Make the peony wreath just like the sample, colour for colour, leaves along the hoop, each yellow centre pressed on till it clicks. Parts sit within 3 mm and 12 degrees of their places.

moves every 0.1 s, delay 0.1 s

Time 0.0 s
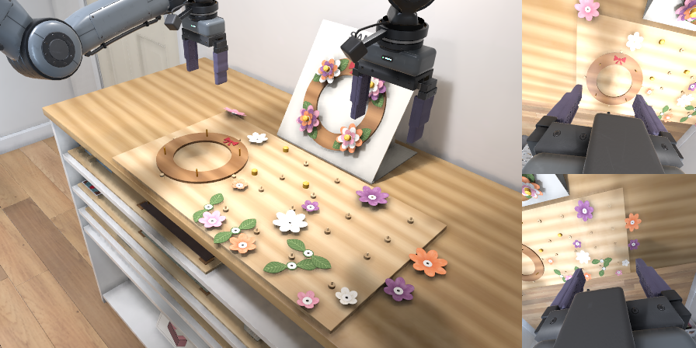C534 R552587412500600500569500428094e537504343 L472602501500600500569500428094e413565439

hold
L499501501503500497500
L498502503508500492500
L493504505511500488500
L487505507512500487500
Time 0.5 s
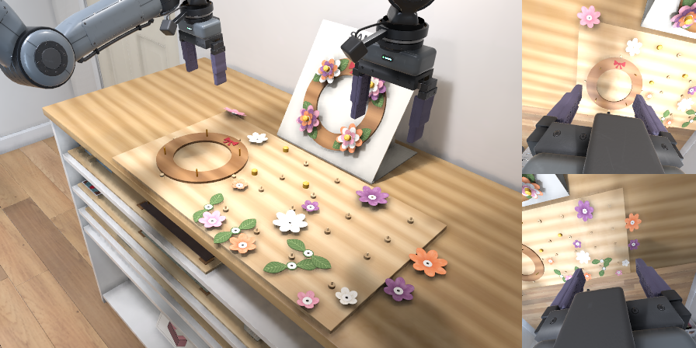C534 R552587412500600500569500428094e537504343 L470603502511599510569500428094e407570435

L479508509511500488500
L472511510511500489500
L466512511510500490500
L464512511509500491500
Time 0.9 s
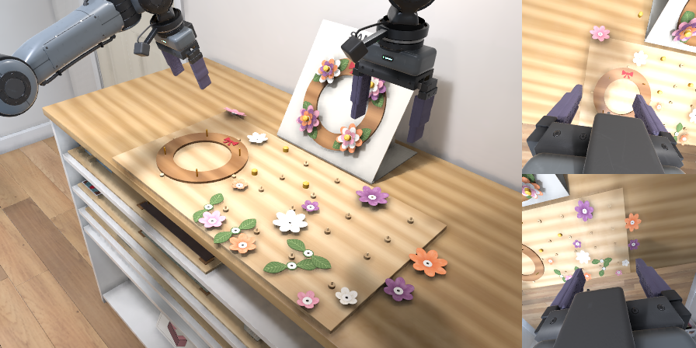C534 R552587412500600500569500428094e537504343 L458608507527592526569500428094e390578428

L465513510506500493500
L464514509
L465513508
L468512508
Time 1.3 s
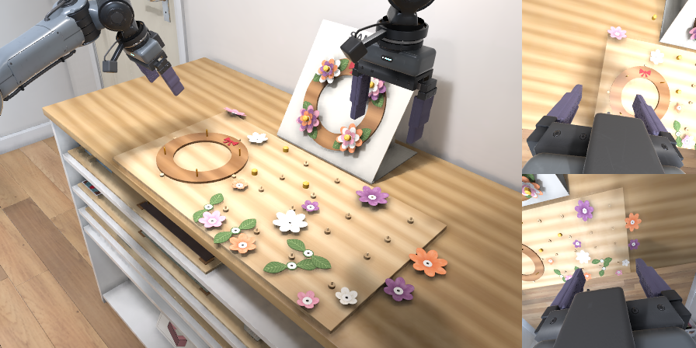C534 R552587412500600500569500428094e537504343 L443613511533589531569500428094e380581422

L474510506
L482507504e492501500
L490504502
hold
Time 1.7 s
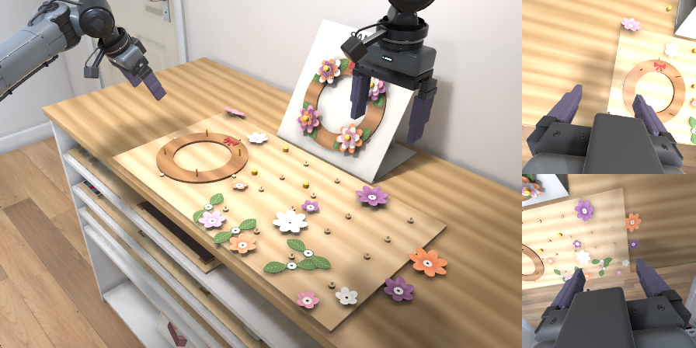C534 R552587412500600500569500428094e537504343 L434617513533589531569500428094e378581422

hold
hold
hold
R499501499
R497505497
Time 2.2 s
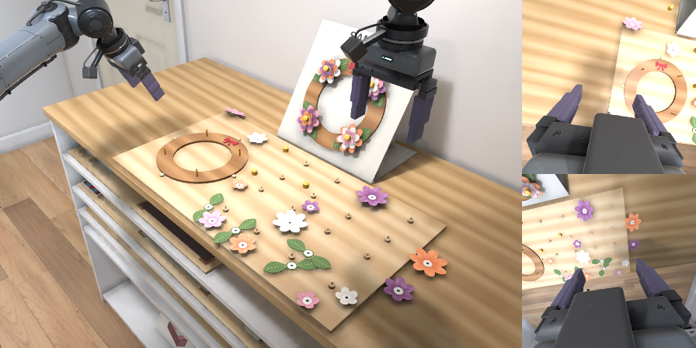C534 R552587412500600500569500428094e537504343 L434617513533589531569500428094e378581422

R493513493499501501500
R487521487498501501500
R481527482498501501500e501522486
R477532477497502501500e500526483
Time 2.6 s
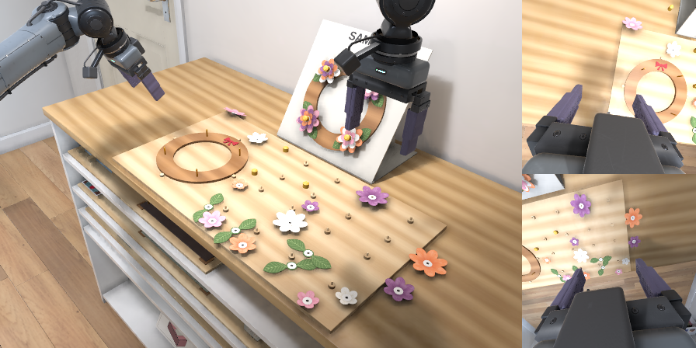C534 R547593408499600498568499427094e538510339 L434617513533589531569500428094e378581422

R472536472497503501500e500526479
R467537468498503501500e499529474
R464537464498503501500e496532470 L500500500
R461534462498504500500e494531468
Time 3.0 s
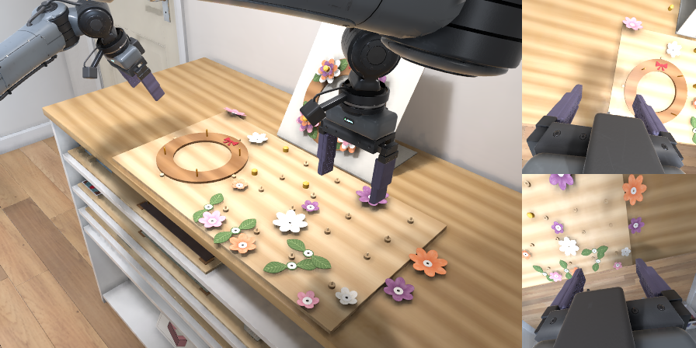C534 R534609395498600494565497424094e537523328 L434617513533589531569500428094e378581422

R459531460499505500500e492529465
R458526457500505500500e490527462
R458520457500505500500e489523461
R458515458501506500500e488519461
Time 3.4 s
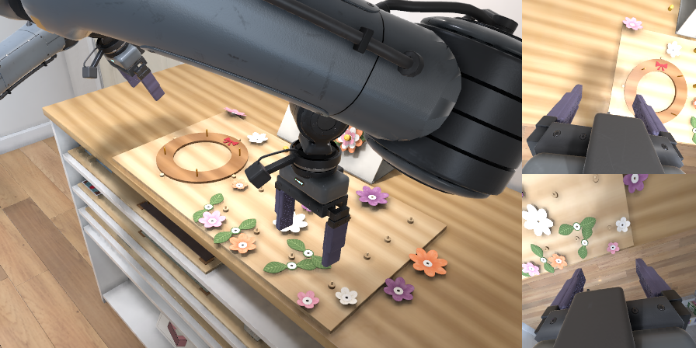C534 R516622377497600493559496420094e532535312 L434617513533589531569500428094e378581422

R460510460502506499500e487515462
R463504462502506499500e486511464
R466500465502506499500e487507467
R470497469502505499500e488504471
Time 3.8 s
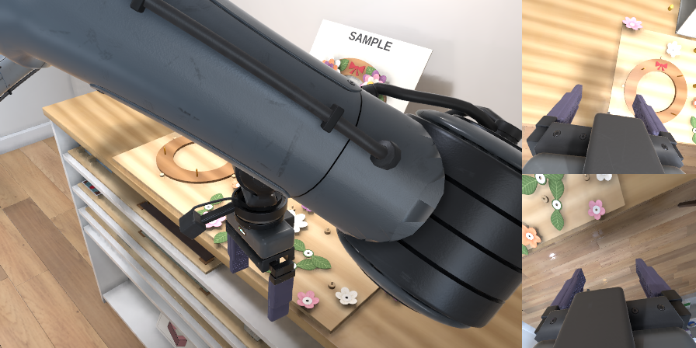C534 R498625359498600496551497414094e527540296 L434617513533589531569500428094e378581422

R474495474502505499500e489502475
R479494478502504500500e490499479
R483494483501503500500e494499483
R488494488501503500500e495500489
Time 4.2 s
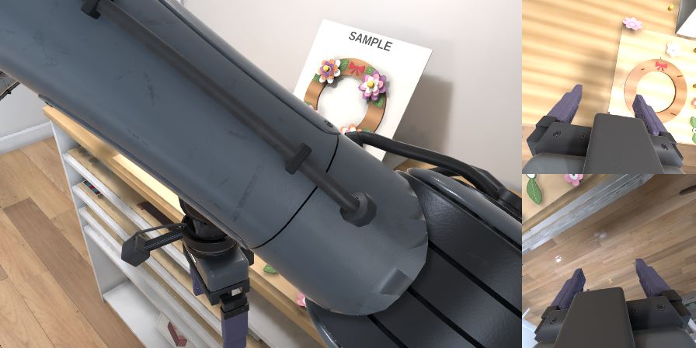C534 R487623348500600499545499411094e523540286 L434617513533589531569500428094e378581422

R493496493
R496499496
R499500499
hold
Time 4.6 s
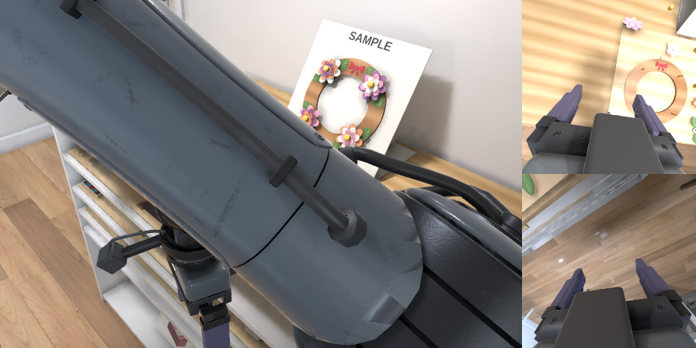C534 R484622345500600500543500410094e522540284 L434617513533589531569500428094e378581422

hold
hold
R500497500e499498500 L500497500e498497500
R500491500e499491500 L500491500e498490500
R500483500e500483501 L500483500e500483499
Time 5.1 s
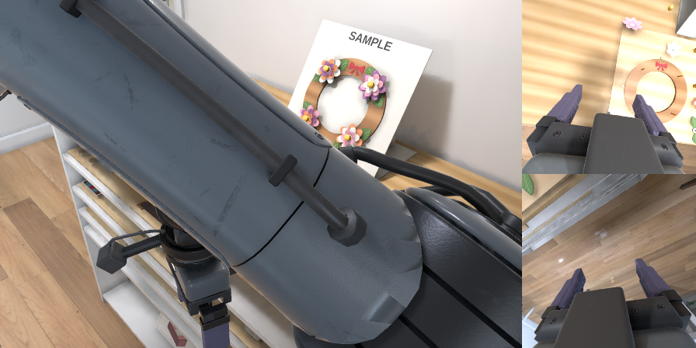C534 R485621345500600500543500410094e522538284 L434616513533589531569500428094e378580422

R500477500e501479501 L500477500e504480499
R500475500e500479500 L500474500e506479499
R500476500e499480499 L500476500e503479500
R500478500e499480499 L500478500e500479500
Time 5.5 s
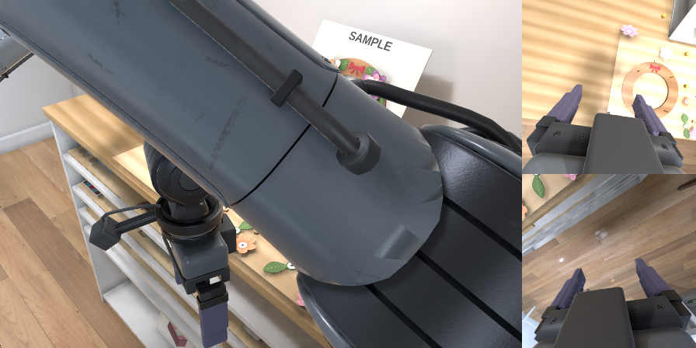C534 R485610345500600500543500410094e522529284 L434605513533589531569500428094e380570421

R500481500e501479501 L500481500e498480500
R500486500e501480501 L500486500e493481501
Re499488500 L500494500e492488501
Le496496500
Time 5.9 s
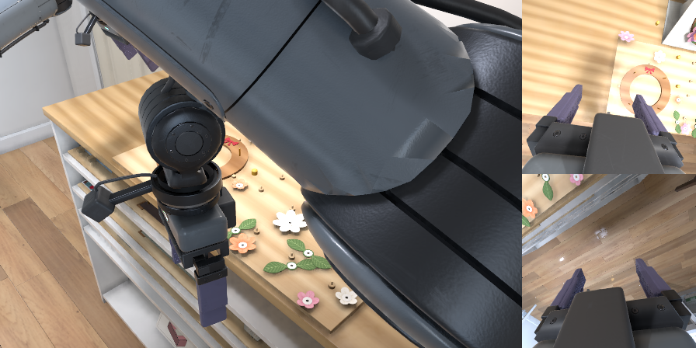C534 R485603345500600500543500410094e522521284 L434598513533589531569500428094e377562422

hold
hold
hold
hold
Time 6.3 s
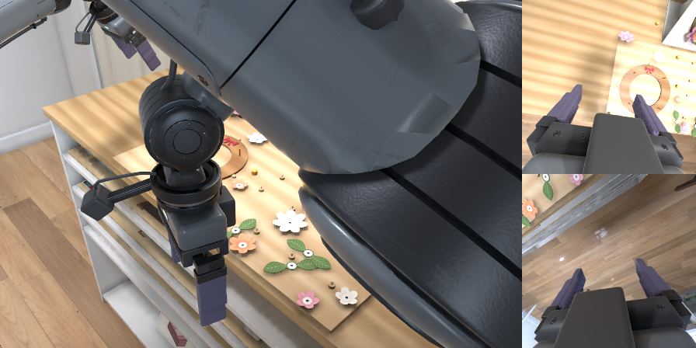C534 R485603345500600500543500410094e522521284 L434598513533589531569500428094e377562422

B504503502
B512507506
B521512511
B529517515
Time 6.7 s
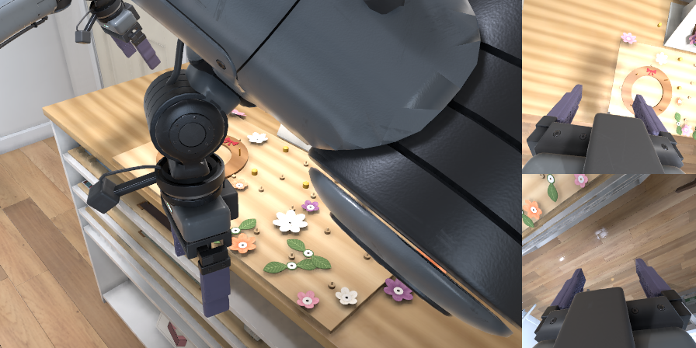C534 R486603352500600500545500411094e524521291 L433598519532589532570500429094e378562427

B536521518
B543525521
B548529523
B552532526
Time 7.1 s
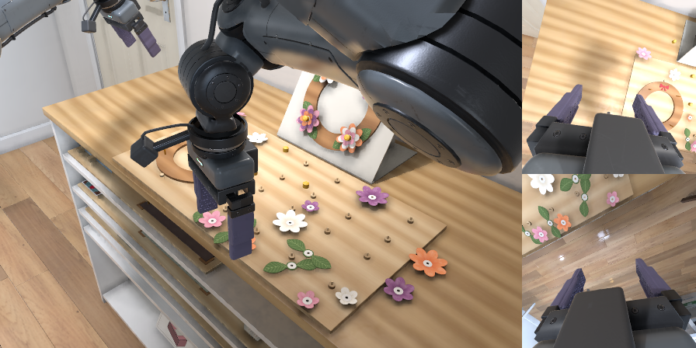C534 R492603378500600500550500414094e534521319 L428598541530589534575500434094e379562445

B554533528
B556534529
B557534528
B556534528
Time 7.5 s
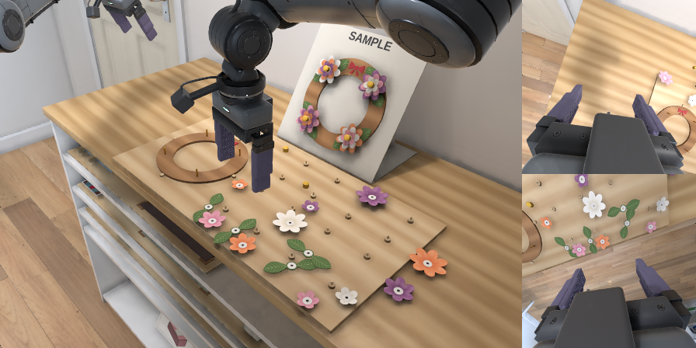C534 R497603414500600500558500418094e544521359 L419598570527589536580500440094e378562471

B554533527
B550531526
B546528524
B541524521
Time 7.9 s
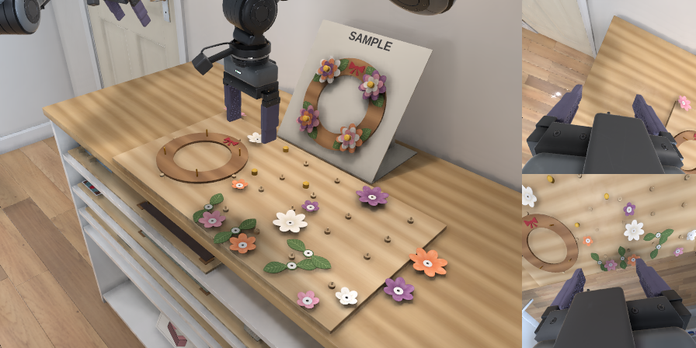C534 R498603447500600500564500423094e549521396 L408598597524589539585500447094e376562494

B535520517
B527516513
B519511509
B510506506
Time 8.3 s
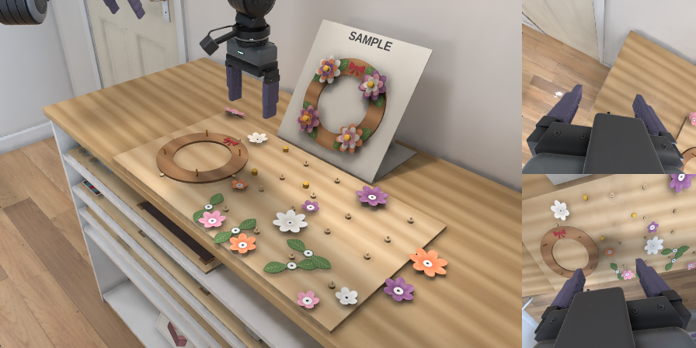C534 R498603465500600500568500426094e551521417 L401598611522589540587500451094e374562507

hold
hold
hold
hold
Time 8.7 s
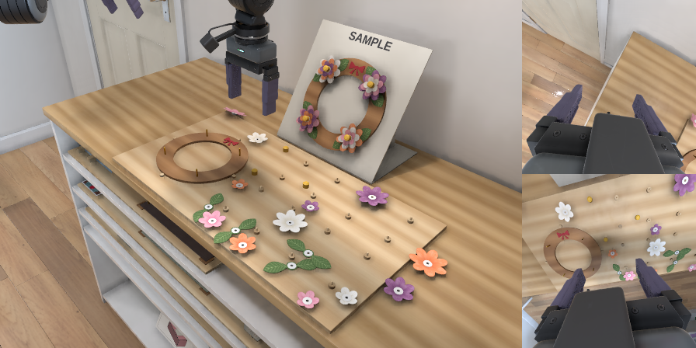C534 R498603466500600500568500427094e551521418 L400598611522589539587500451094e373562507

hold
hold
R503502494500495500460e503492495
R505505487500490500460e505486486
R508507480500486500460
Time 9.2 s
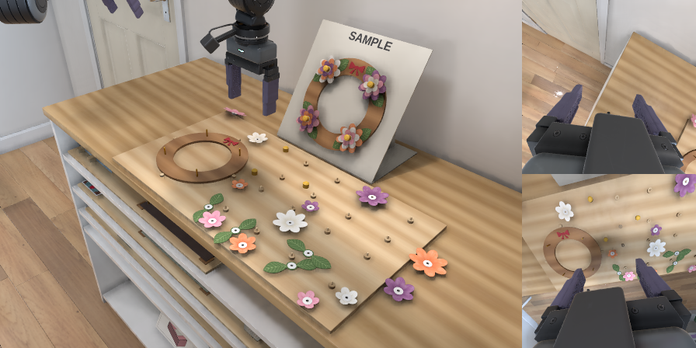C534 R499604464500600500572500430094e553518415 L400598611522589540587500451094e373562507

R509509476500483500460
R509510474500482500464
R509510474500482500500
R510509474501482500500
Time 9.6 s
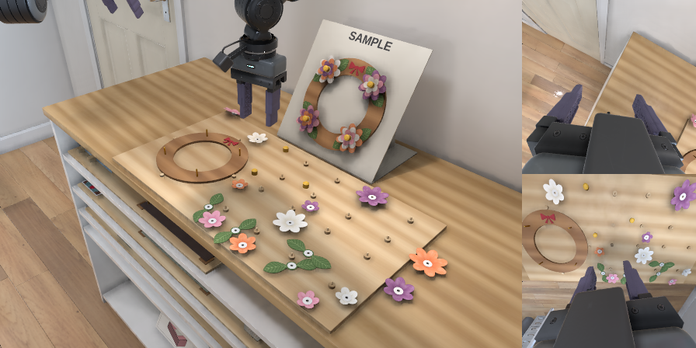C534 R503608454500600499587500451038e554509404 L400598611522589539587500451094e373562507

R510509474501482501500
R510510475500482501500
R510510475500482500500
R510509475500481500500
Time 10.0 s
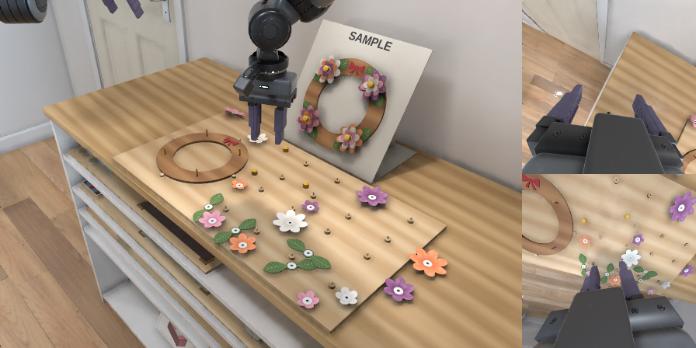C534 R507612442500600499597500476037e554498396 L400598611522589539587500451094e373562507

R509509474500481500500
R510510475501482500500
R510510474501482500500
R510510475500482500500
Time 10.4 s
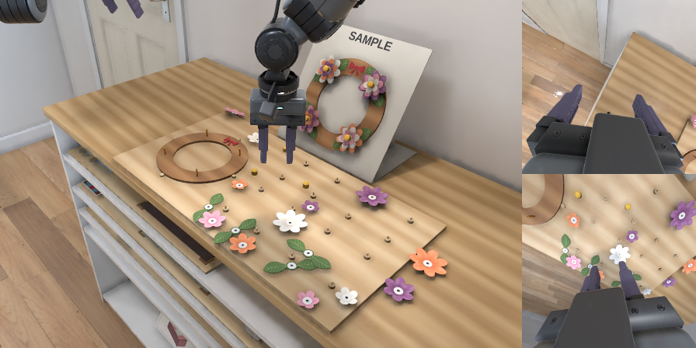C534 R511617431500600500600500504037e553492393 L400598611522589539587500451094e373562507

R509512476500482500500
R508514477500482500500
R508516478500481500500
R507520481500481500500
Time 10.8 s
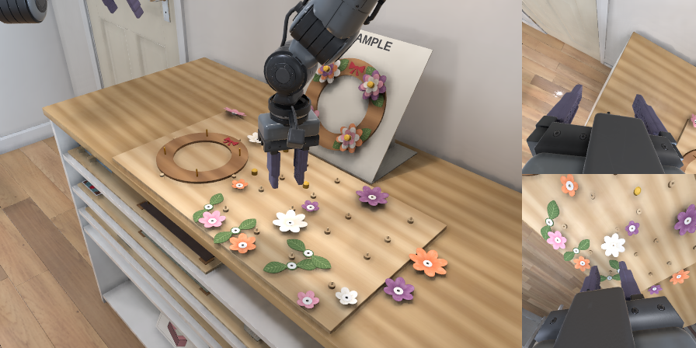C534 R515623420500600500595500532037e553491391 L400598611522589539587500451094e373562507

R506523484500482500500
R504525487500482500500
R504525491501483500500
R502523495500485500500
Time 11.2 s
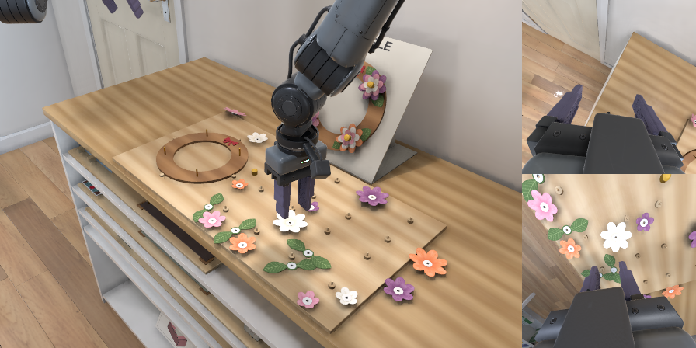C534 R518633413500600500582500558037e551498391 L400598611522589539587500451094e373562507

R500520497500487500500
R500514499500490500500
R500507499500494500500
R500503501
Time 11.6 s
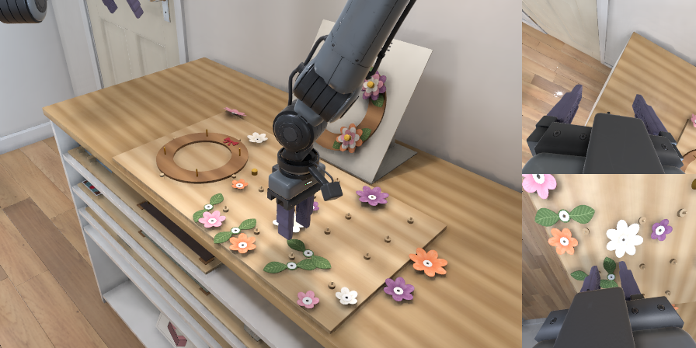C534 R518641412500600500570500571037e550504392 L400598611522589540587500451094e373562507

hold
hold
hold
hold
R501507499
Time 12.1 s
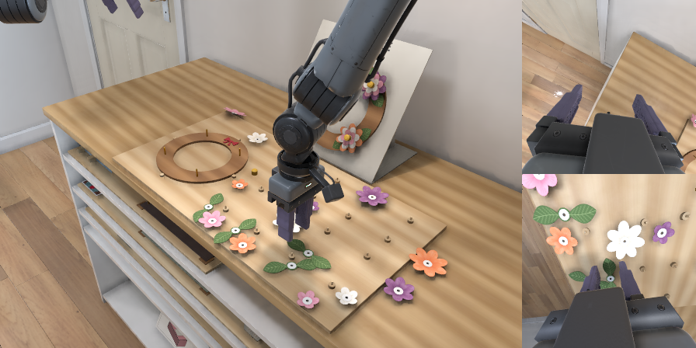C534 R518641412500600500570500572037e550504392 L400598611522589540587500451094e373562507

R501514499
R499514499500501500500
R500511499
R500508500
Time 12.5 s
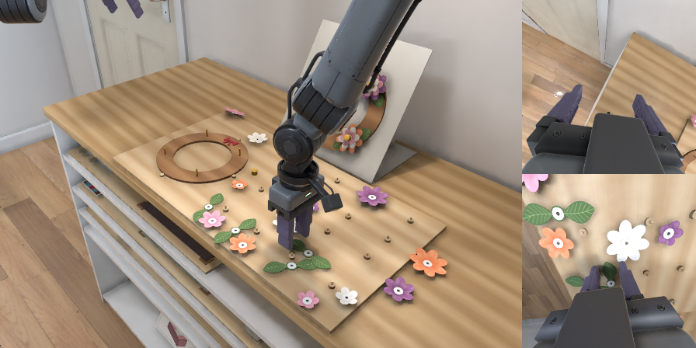C534 R519647412500600500570500571037e548509393 L400598611522589540587500451094e373562507

R500505501
hold
R500501500
R500501500500500500487
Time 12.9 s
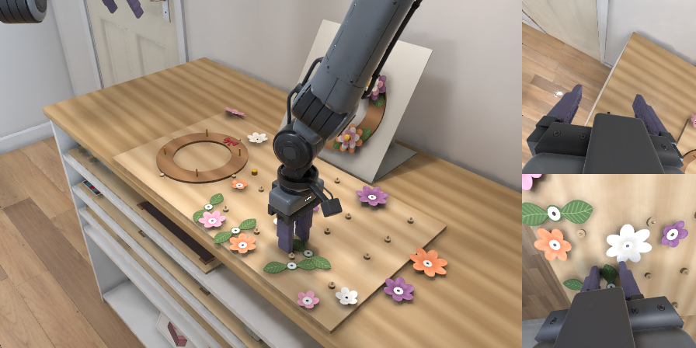C534 R518648412500600500570500571037e548510393 L400598611522589540587500451094e373562507

hold
hold
hold
hold
hold
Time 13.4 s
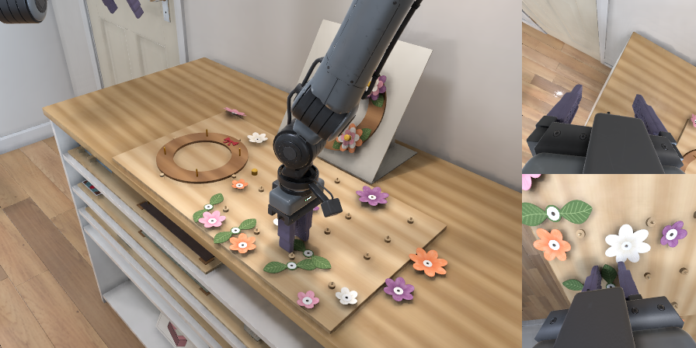C534 R519648412500600500570500571027e548510393 L400598611522589540587500451094e373562507

hold
hold
R499494499
R498486500
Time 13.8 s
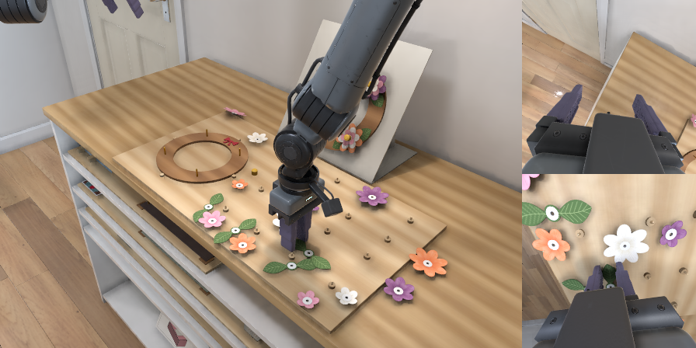C534 R518647412500600500570500571026e548509393 L400598611522589540587500451094e373562507

R499479504499504500500
R496476509500510500500
R493479517500514500500
R491485522500517500500
